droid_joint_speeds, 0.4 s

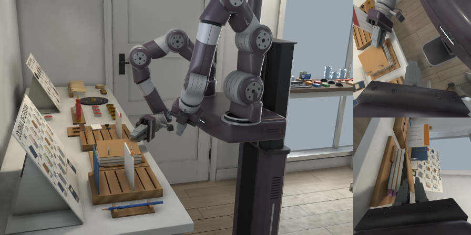R joints 12 43 60 106 -55 -99 58, 373 -70 932, 72 68 -14, 1 20 98, 17. L joints 8 -9 37 139 65 35 -19, 242 97 1006, 3 -52 -85, -77 54 -36, 0. Torso joints 748. Base. Camera 645 1284 1426, -30 -91 -28, -95 30 3

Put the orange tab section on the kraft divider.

[0.35, -0.04, 0.03, 0.03, -0.38, 0.19, -0.14, 0.82, 0.00, 0.00, 0.00, 0.00, 0.00, 0.00, 0.00, 1.00, 0.000, 0.000, 0.000, 0.000]
